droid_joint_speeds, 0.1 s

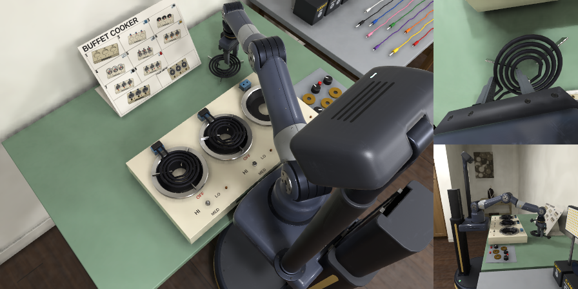R joints 26 78 24 0 77 144, 665 -296 62, 0 0 -100, -18 98 0, 46. Torso joints 530. Base. Camera -62 429 1118, 37 -33 -87, -66 -75 0

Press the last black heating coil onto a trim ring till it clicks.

[0.04, -0.70, 0.81, 0.00, -0.08, -0.79, 0.67, -0.001, 0.000, 0.000, 0.00]
